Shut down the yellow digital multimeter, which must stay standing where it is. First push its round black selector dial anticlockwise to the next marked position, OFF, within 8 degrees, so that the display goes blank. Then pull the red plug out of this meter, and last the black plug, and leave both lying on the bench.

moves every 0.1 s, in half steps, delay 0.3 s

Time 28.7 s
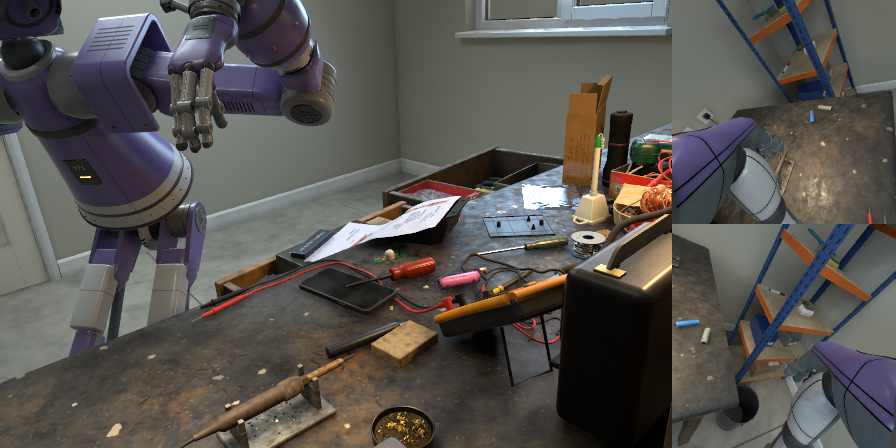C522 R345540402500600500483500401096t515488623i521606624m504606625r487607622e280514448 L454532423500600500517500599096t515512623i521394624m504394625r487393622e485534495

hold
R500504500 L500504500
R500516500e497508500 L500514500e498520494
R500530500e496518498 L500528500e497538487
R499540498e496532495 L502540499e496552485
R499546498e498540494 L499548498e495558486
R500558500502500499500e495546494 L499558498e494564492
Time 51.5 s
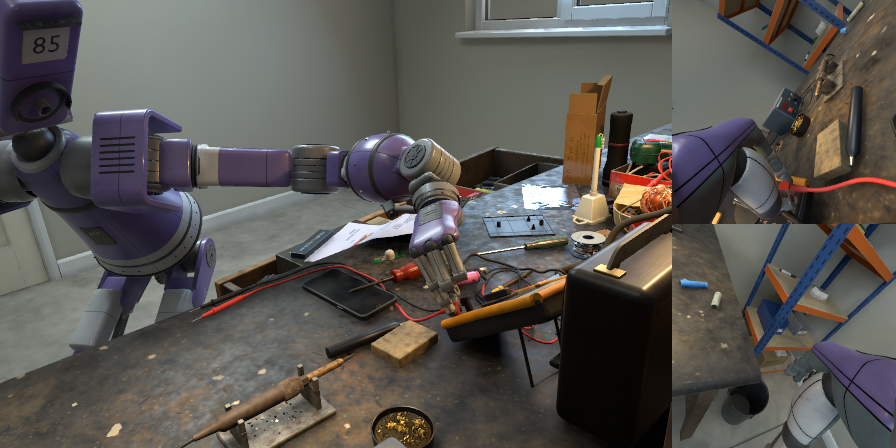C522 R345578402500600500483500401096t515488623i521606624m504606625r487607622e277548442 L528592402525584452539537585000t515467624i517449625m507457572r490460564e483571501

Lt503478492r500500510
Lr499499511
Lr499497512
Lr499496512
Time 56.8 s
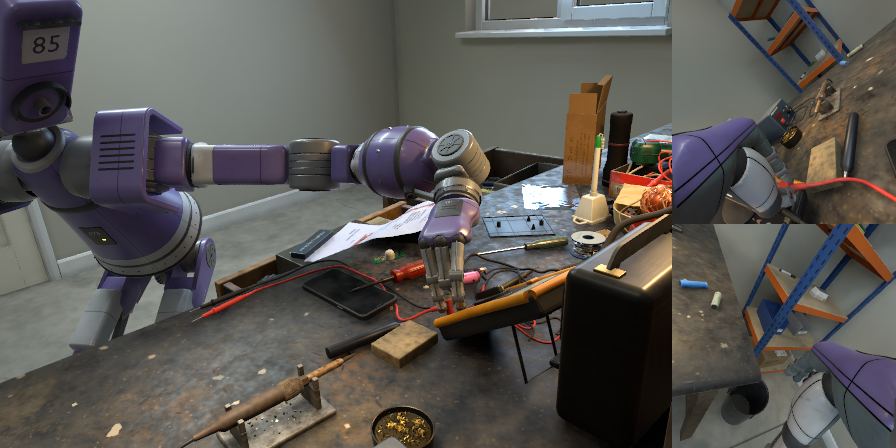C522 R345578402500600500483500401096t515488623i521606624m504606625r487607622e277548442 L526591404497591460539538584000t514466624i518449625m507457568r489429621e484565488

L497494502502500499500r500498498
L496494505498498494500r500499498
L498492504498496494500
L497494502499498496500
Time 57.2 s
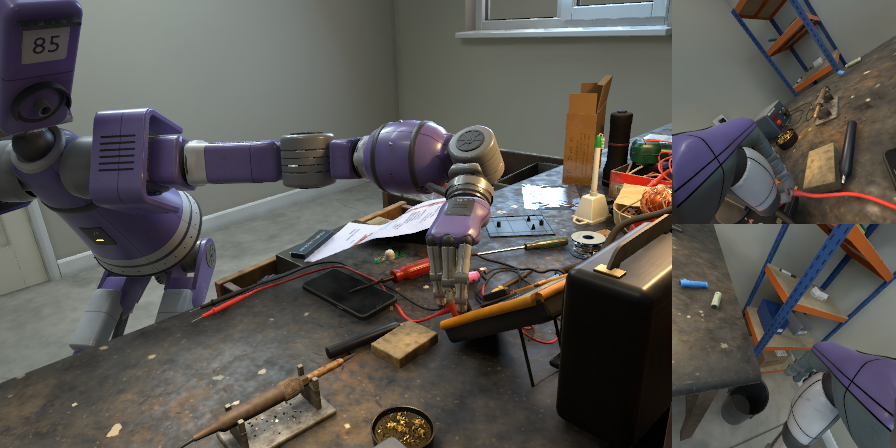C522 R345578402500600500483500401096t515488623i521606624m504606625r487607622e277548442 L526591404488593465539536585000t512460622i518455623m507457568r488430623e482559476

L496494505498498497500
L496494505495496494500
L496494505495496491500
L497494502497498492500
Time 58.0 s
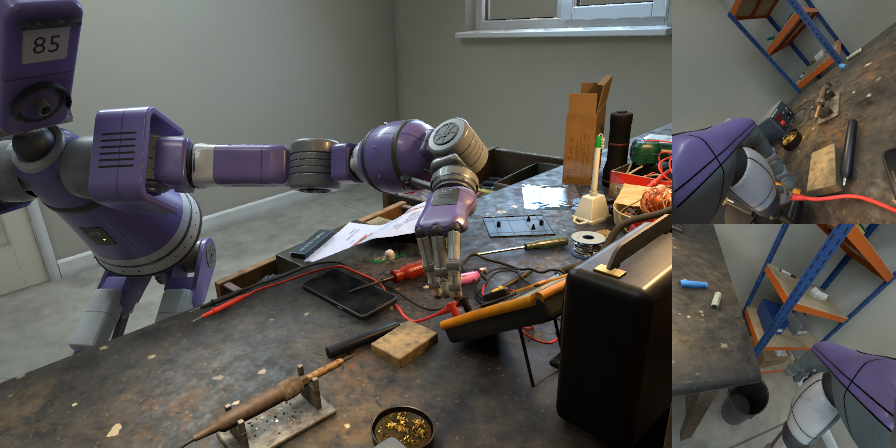C522 R345578402500600500483500401096t515488623i521606624m504606625r487607622e277548442 L525588406498592461539536585000t511460622i518455623m507457568r488429621e484566489

L502498499492484493500t504511502i498480503r502533458
L503498500490478490500t503512502i498479503r502527450
L503498498487476490500i498483503r501512459e496522554
L503496498486474488500r501500486
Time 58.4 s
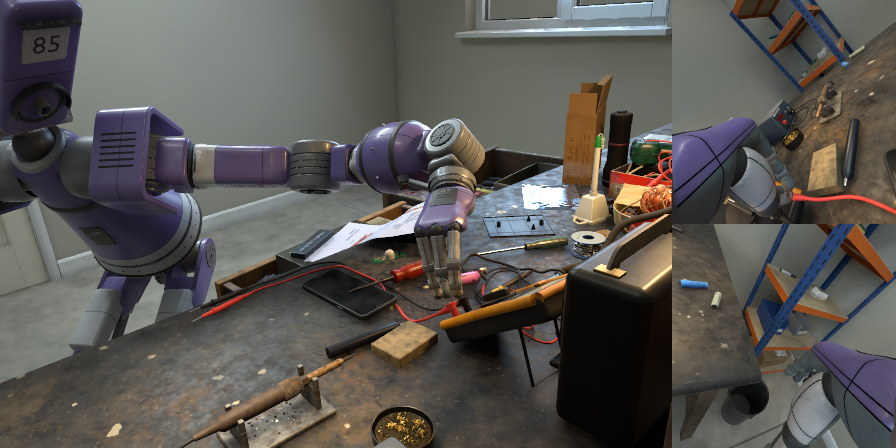C522 R345578402500600500483500401096t515488623i521606624m504606625r487607622e277548442 L525588406501591459536538586000t512463623i518453623m507457571r488439616e484567491

L503496500486476488500i499499500r500500494
L503502498488480491500t501500500r500500497
L504510495491484495500i499500500
L504514492495492496500
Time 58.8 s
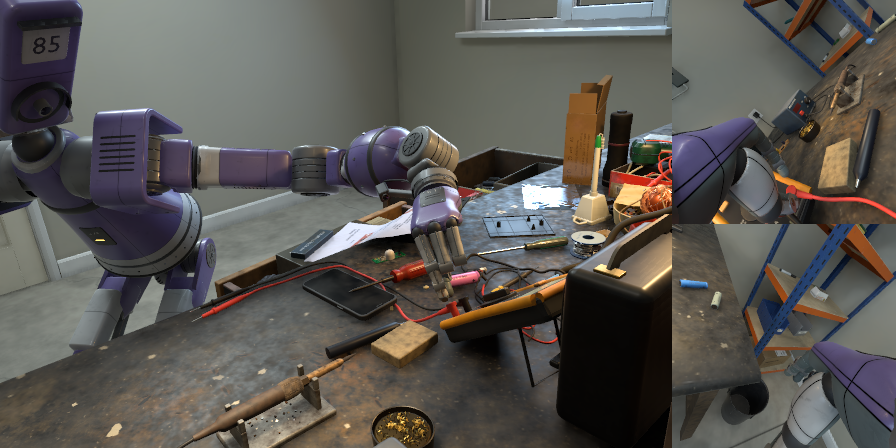C522 R345578402500600500483500401096t515488623i521606624m504606625r487607622e277548442 L527587405517587453524543587012t514473624i516434626m507457574r490460570e483572502

L504514495
L504514495
L504512495
L504510495
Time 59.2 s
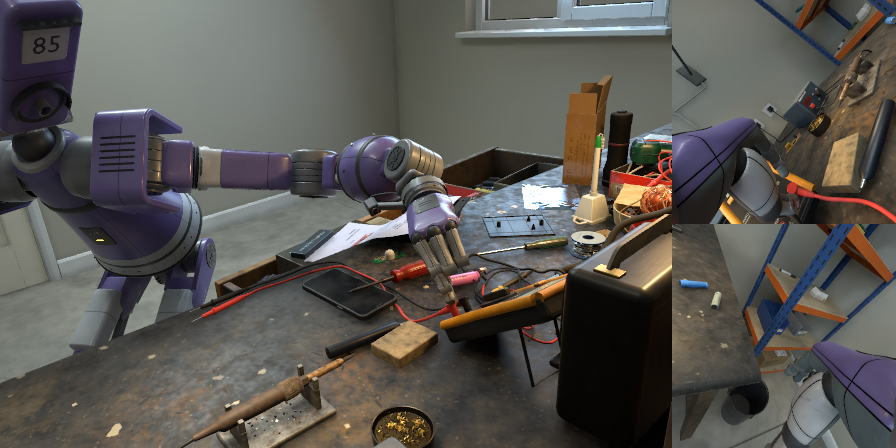C522 R345578402500600500483500401096t515488623i521606624m504606625r487607622e277548442 L528589404524583450517547587012t515473624i515434626m507457574r490460566e482575507

L502508496t500499500
hold
L500502500
hold
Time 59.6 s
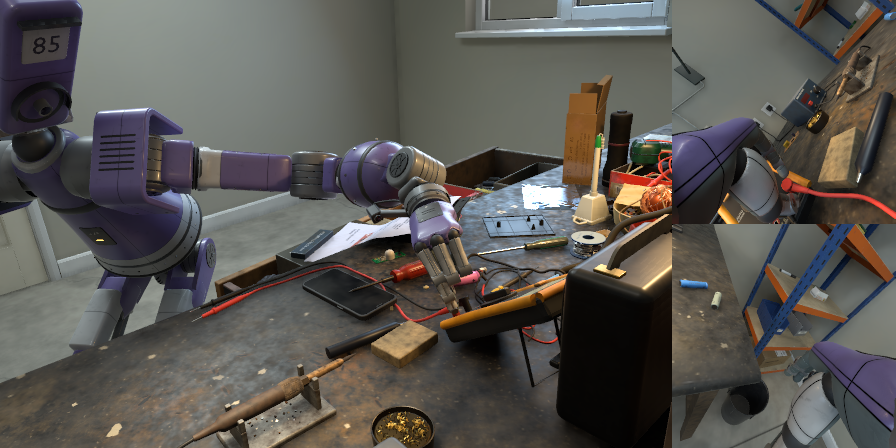C522 R345578402500600500483500401096t515488623i521606624m504606625r487607622e277548442 L528591403524583450517547587012t515472624i515434626m507457574r490460566e482576506

hold
L502500499t500496500i501506500
L502500499502502499500
L502500499t500496500i501506500
Lt500496500i500507499
Lt500496500i500506500
Lt500496500i500506500
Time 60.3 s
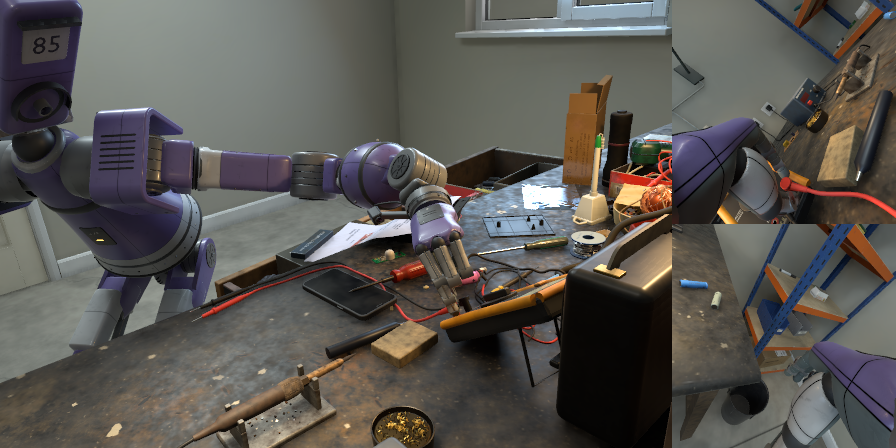C522 R345578402500600500483500401096t515488623i521606624m504606625r487607622e277548442 L529592402524583450518547587007t515469624i516438626m507457574r490460566e482576506

Lt500494498i501508497
Lt503477491i505524488m500500498r500500497
Lt505462480i508537476m500500497
Lt507457474i510540471m500500497r500500497
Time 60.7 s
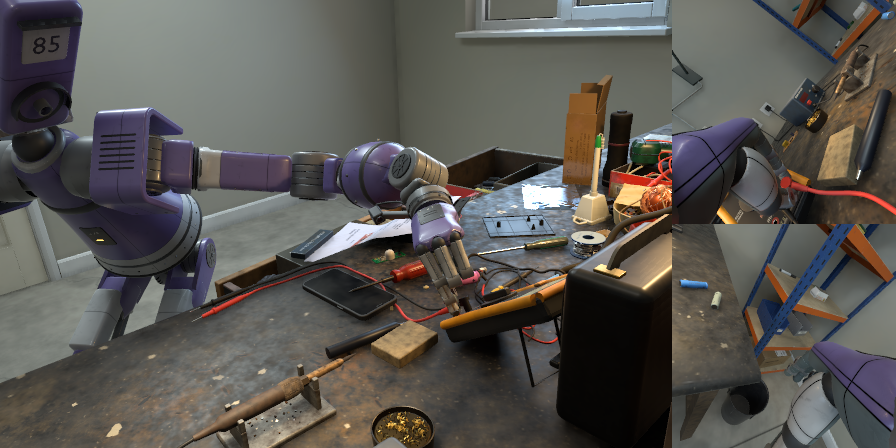C522 R345578402500600500483500401096t515488623i521606624m504606625r487607622e277548442 L529592402524583450518546587002t515466625i516443627m507457574r490460566e482576505

Lt507456473i510541470m500500497r500500497
Lm500500497r500500497
Lt508458474i509538474r500504505
Li509539473r500499511
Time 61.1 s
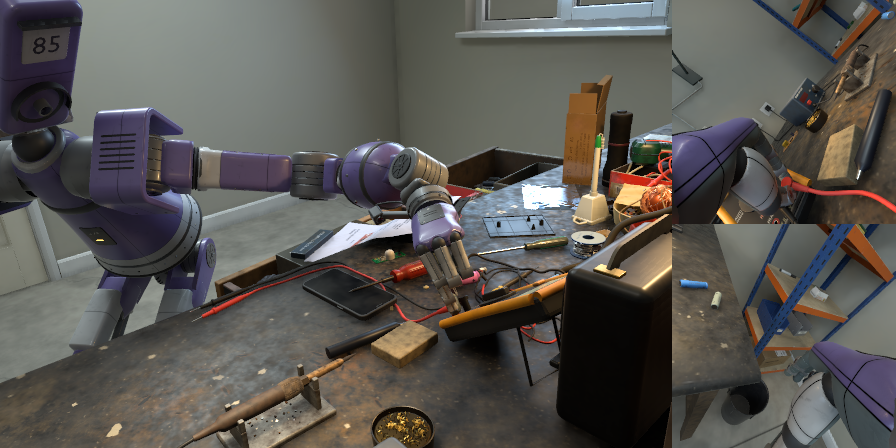C522 R345578402500600500483500401096t515488623i521606624m504606625r487607622e277548442 L529592402524583450518546587000t515463623i516446625m507456571r490460563e482576505

Lr499499511
Lr499497512
Lr499496512
Lr499495512
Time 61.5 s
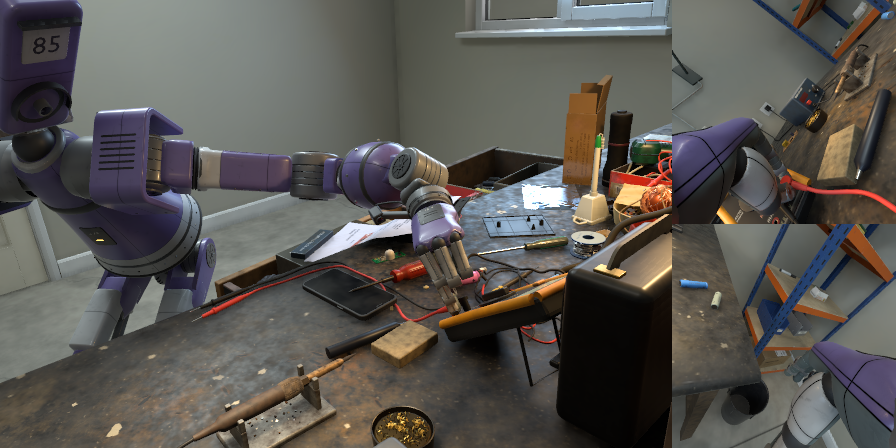C522 R345578402500600500483500401096t515488623i521606624m504606625r487607622e277548442 L529592402524583450518546587000t514462623i516445625m507456569r490463567e482576505

Lr500493512
Lr500491512
Lt508460475r500490511
Lr499489511
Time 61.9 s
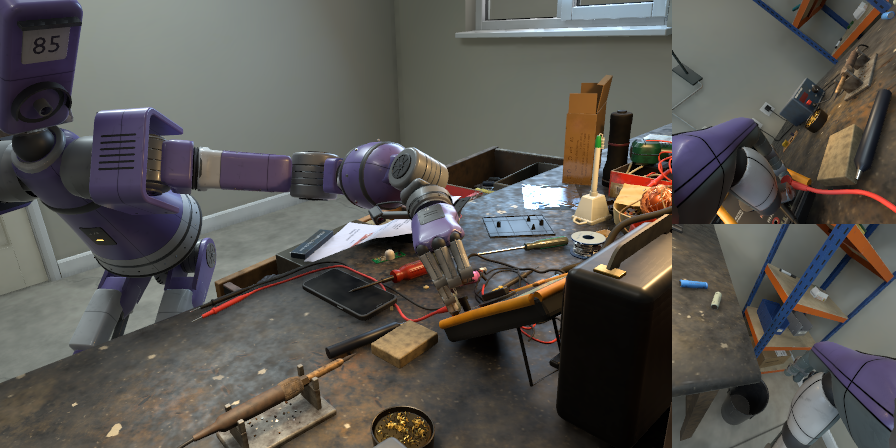C522 R345578402500600500483500401096t515488623i521606624m504606625r487607622e277548442 L529592402524583450518546587000t514462623i516445625m507456569r489457582e482576505

hold
hold
Lr501508502
Lr500496506
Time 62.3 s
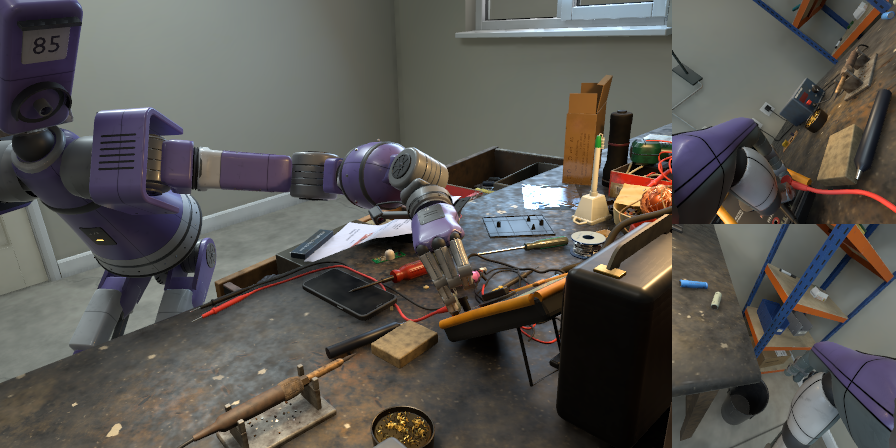C522 R345578402500600500483500401096t515488623i521606624m504606625r487607622e277548442 L529592402524583450518546587000t514462623i516445625m507456569r488446596e482576505

Lr500491507
Lr499486508
L500500500r500491506
Lr500494505
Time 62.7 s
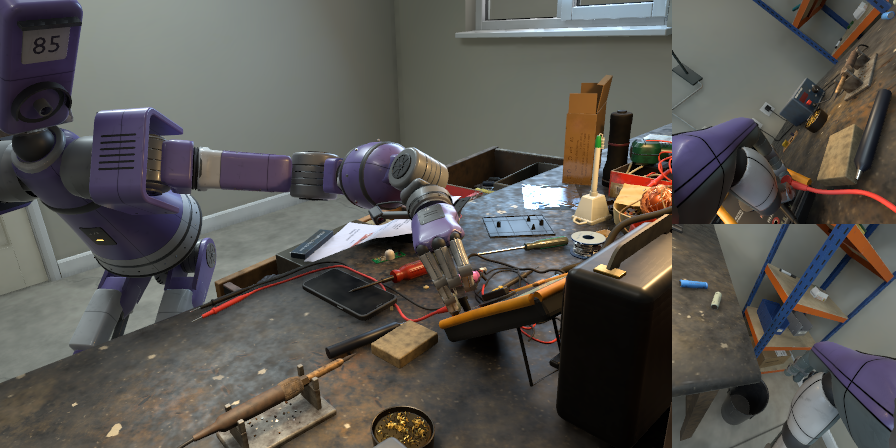C522 R345578402500600500483500401096t515488623i521606624m504606625r487607622e277548442 L529592402524583450518546587000t514462623i516445625m507456569r489446603e482576505

Lr500495505
Lr500495505
hold
hold
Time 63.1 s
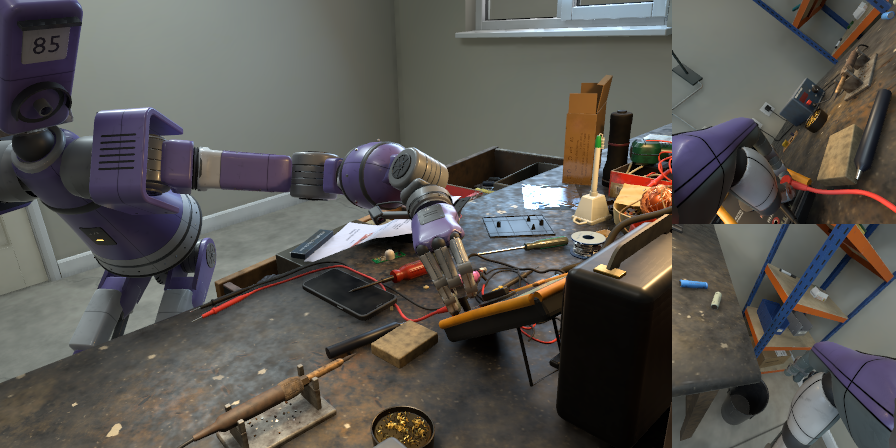C522 R345578402500600500483500401096t515488623i521606624m504606625r487607622e277548442 L529592402524583450518546587000t514461623i516445625m507456569r488432611e482576505

Lr500494504
hold
Lr499494504
Lr499495502
hold
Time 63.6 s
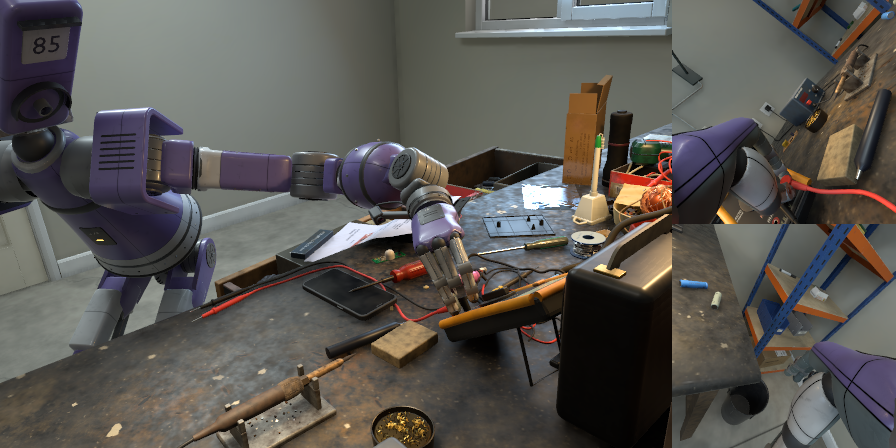C522 R345578402500600500483500401096t515488623i521606624m504606625r487607622e277548442 L529592402524583450518546587000t514461623i516445625m507456569r488426617e482576505

hold
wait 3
L502504499501504504500
L503506498502506509500
L503508498503506510500
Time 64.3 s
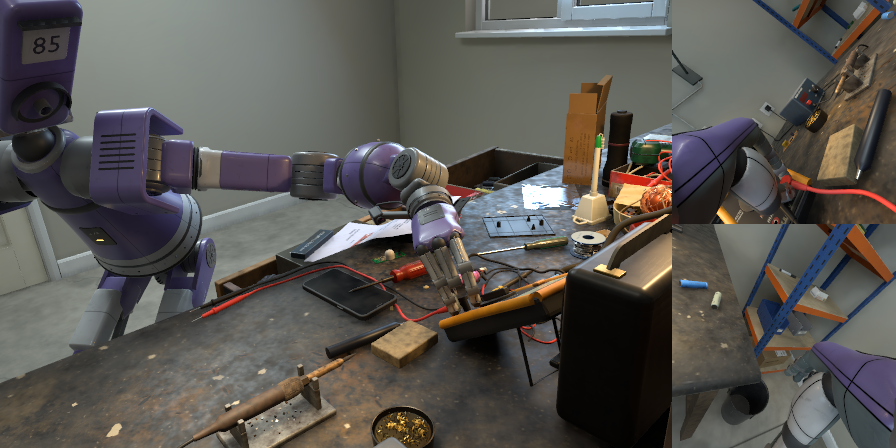C522 R345578402500600500483500401096t515488623i521606624m504606625r487607622e277548442 L529592402524583450518546587000t514461623i516445625m507456569r487418621e482576505

L504508499504508515500
L504506499505510516500
L504504499505510516500
L504504502506508518500i506529484r501500501
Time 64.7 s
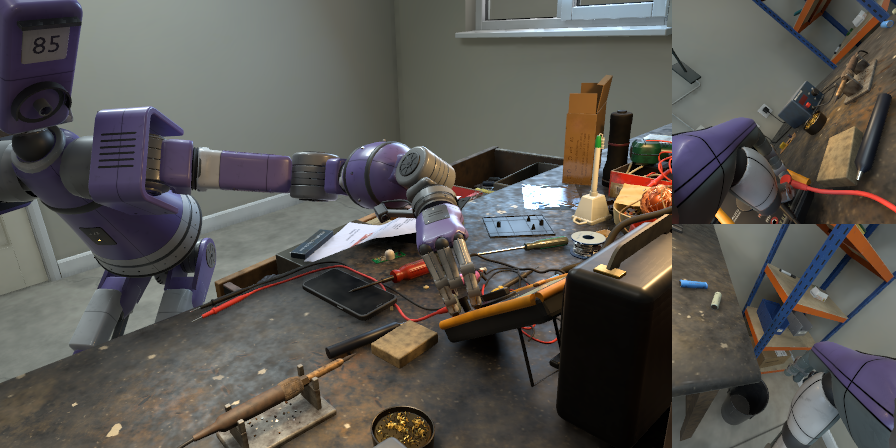C522 R345578402500600500483500401096t515488623i521606624m504606625r487607622e277548442 L529592402518585450519547586000t515461623i516444625m507456569r487418621e483575503

L504504502508508519500r501500502
L504502502508510519500r501501503
L503502500509512521500t507463476i506532483r500504504
L503502500510512523500t508464477
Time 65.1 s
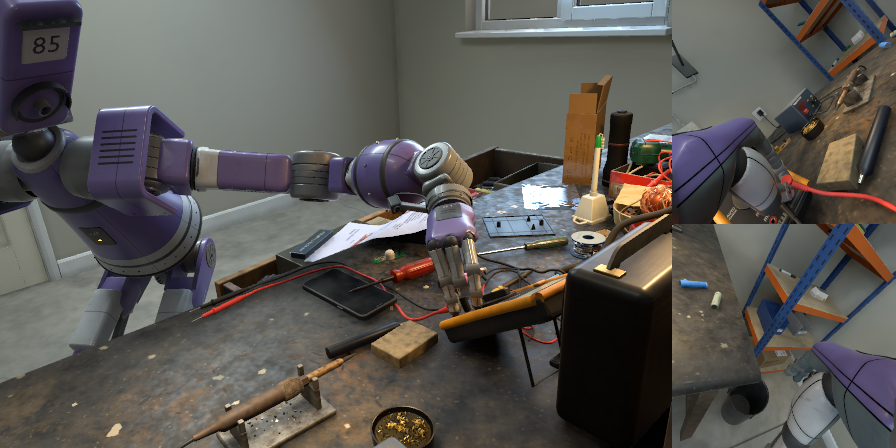C522 R345578402500600500483500401096t515488623i521606624m504606625r487607622e277548442 L529592402505587451519548586000t514461623i516444625m507456569r487417620e483573497

L502500503512510521500t508466478i505529487r498504502
L501500504
L500500503506500501500r499499497
L498498504502498496500t507471481r499495496
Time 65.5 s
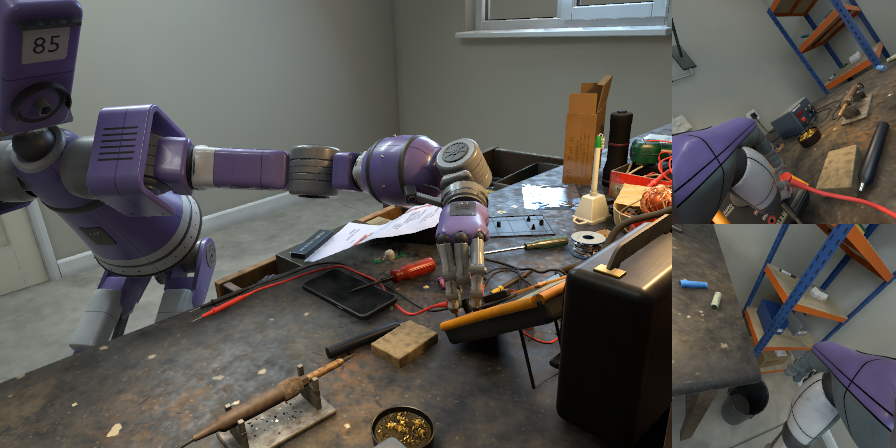C522 R345578402500600500483500401096t515488623i521606624m504606625r487607622e277548442 L529590403489587453519548585000t514457621i516440626m507456569r489418623e484568487

L498496504501496494500i504533485
L496494505499496496500r500499499
L496492505499498496500r500502501
L495494504499496493500
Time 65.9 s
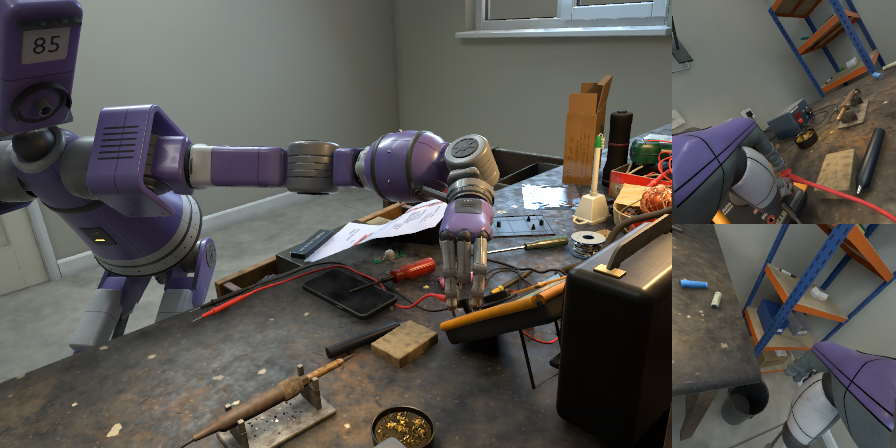C522 R345578402500600500483500401096t515488623i521606624m504606625r487607622e277548442 L529590403485588456519547586000t515453620i517438627m507456569r487418622e483566485

L495494504498494491500
hold
L498498501
L500500500499500498500
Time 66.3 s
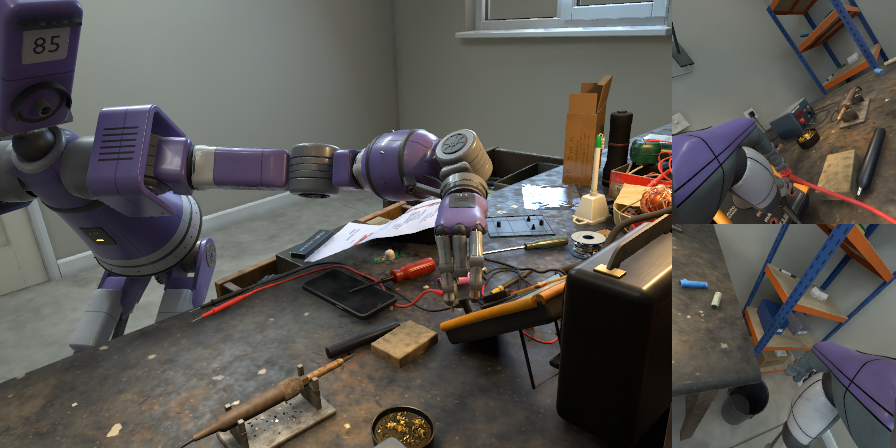C522 R345578402500600500483500401096t515488623i521606624m504606625r487607622e277548442 L528588404491589455519546587000t515453620i517438627m507456569r487417621e484569490

hold
hold
L499498508501492502500
L501496517501482502500
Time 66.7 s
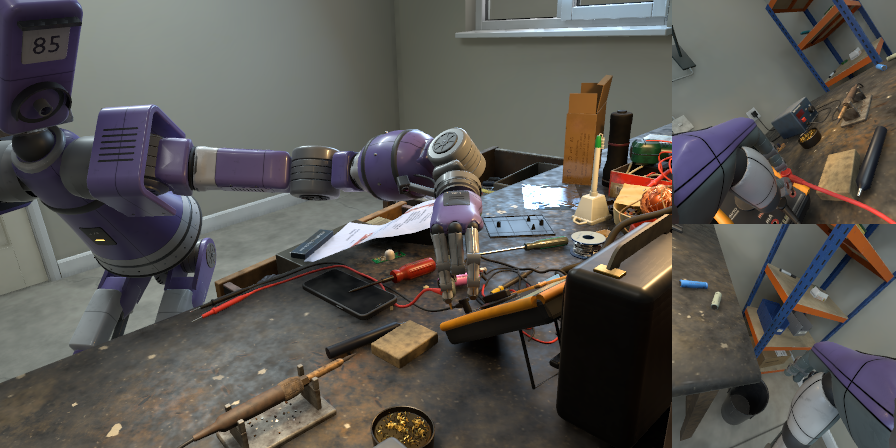C522 R345578402500600500483500401096t515488623i521606624m504606625r487607622e277548442 L528588405494589454519546587000t515453620i517438627m507456569r487417621e484571492

L504496525502474499500e494518558
L505498526500470497500e493514563
L507500522501468494500
L509504521502466493500
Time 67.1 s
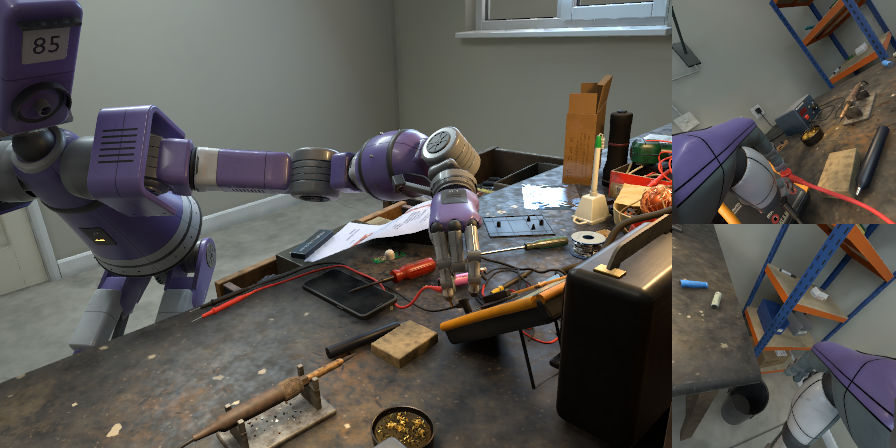C522 R345578402500600500483500401096t515488623i521606624m504606625r487607622e277548442 L528587406497589454513546588000t515453620i517438627m507456569r487417621e483573497

L510504520502466493500
L512506521504466495500
L510506520504466495500
L509510521504466495500
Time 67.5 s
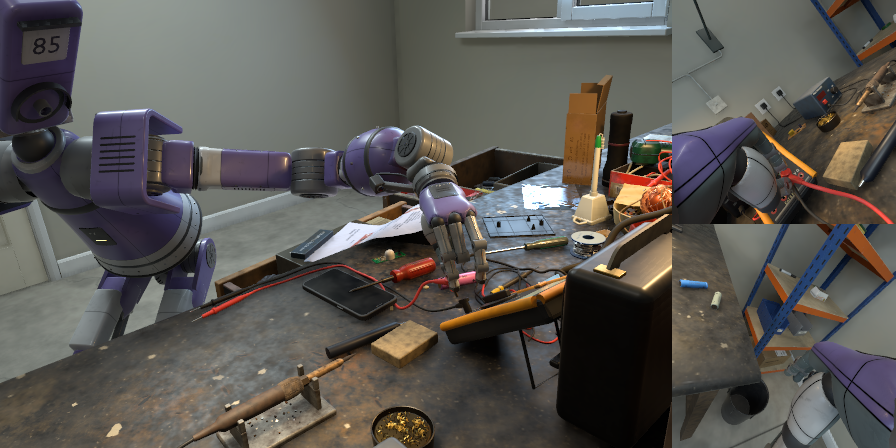C522 R345578402500600500483500401096t515488623i521606624m504606625r487607622e277548442 L531588411511589456493545589000t515453620i517438627m507456569r487417621e482575509

L509512521504466495500
L510514523505466494500
L510514523505466494500
L509514521505466494500
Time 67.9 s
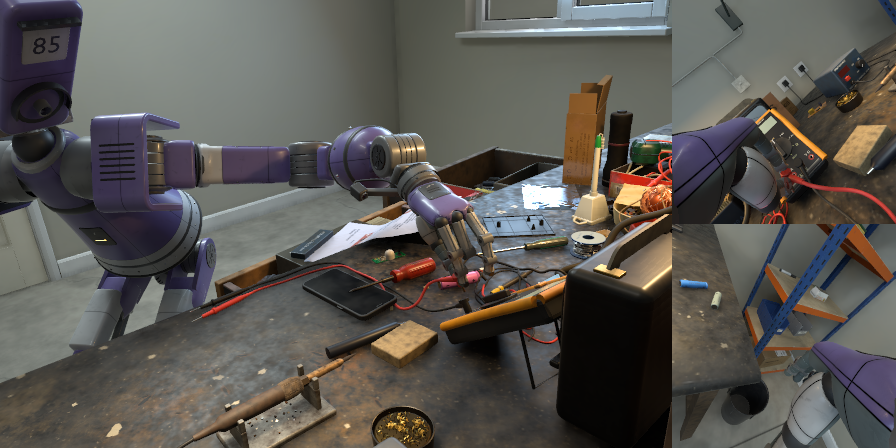C522 R345578402500600500483500401096t515488623i521606624m504606625r487607622e277548442 L534589416525589463473543586000t515453620i517438627m507456569r487417621e480573518

L508512519505470494500
L508510517504476495500
L505504509502486496500
L502502503
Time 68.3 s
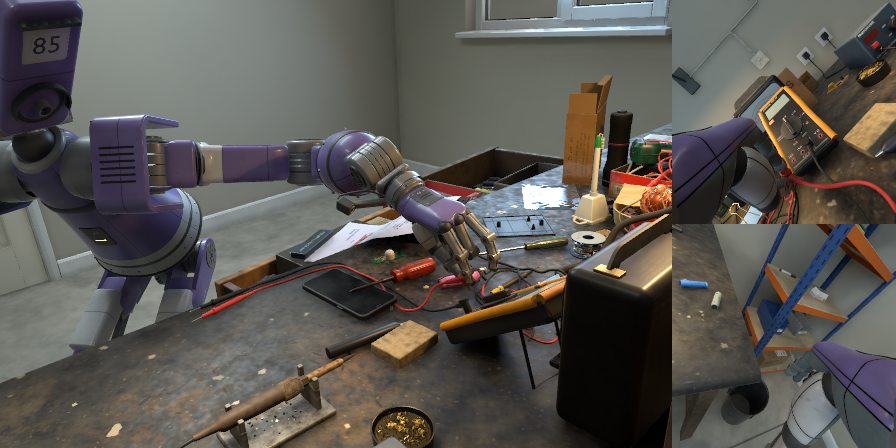C522 R345578402500600500483500401096t515488623i521606624m504606625r487607622e277548441 L536592421538589474454542578000t515453620i517438627m507456569r487417621e479573521

hold
hold
L500504503503492500500e502496496
L499510506504484499500
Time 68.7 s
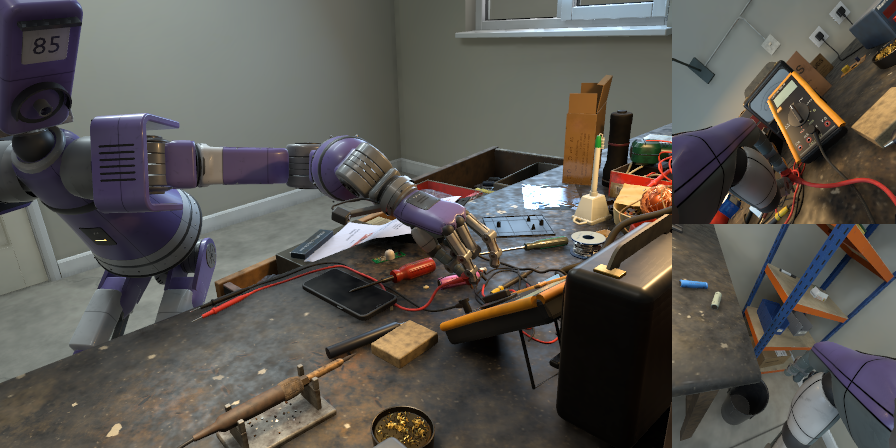C522 R345578402500600500483500401096t515488623i521606624m504606625r487607622e277548441 L537593424543588480446542573000t515453620i517438627m507456569r487417621e479574521

L499514506506478498500
L501518507508476497500
L501516507506480498500
L499512506504488499500
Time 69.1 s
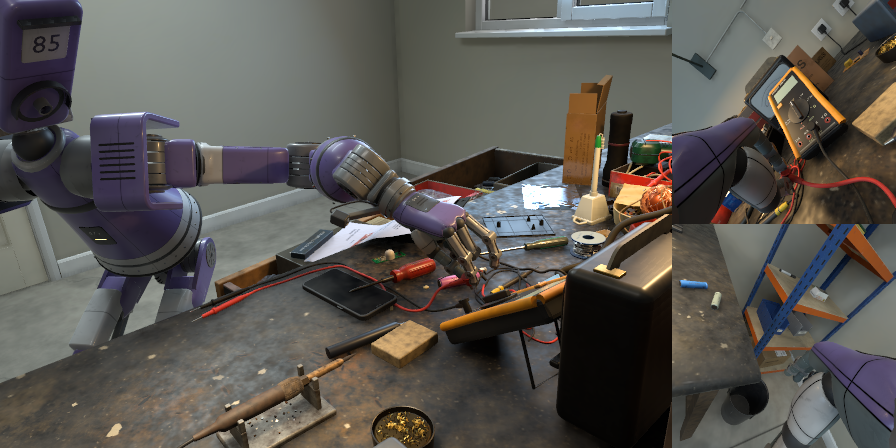C522 R345578402500600500483500401096t515488623i521606624m504606625r487607622e277548442 L537594425544588484442541571000t515453620i517438627m507456569r487417621e479574520

L500510503503494500500
L498510501503496500500
hold
L500502500
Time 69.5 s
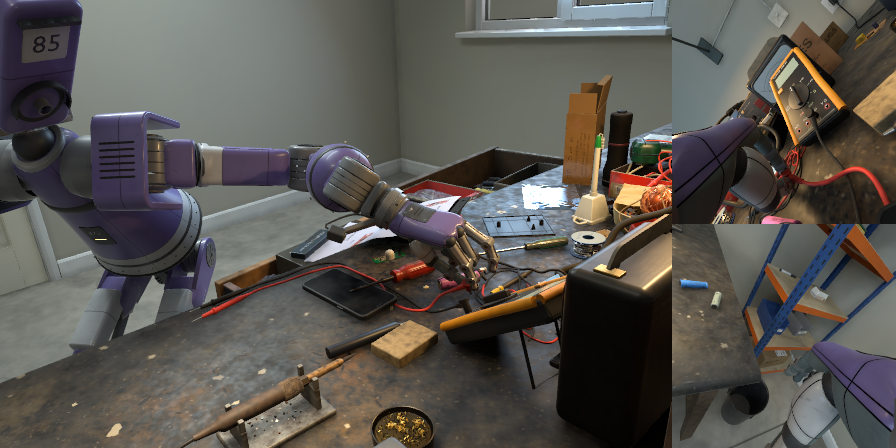C522 R345578402500600500483500401096t515488623i521606624m504606625r487607622e277548442 L537597427547588494434539564000t515453620i517438627m507456569r487417621e480575518

hold
hold
Lt503485492i501518494
Lt501500500i500501500
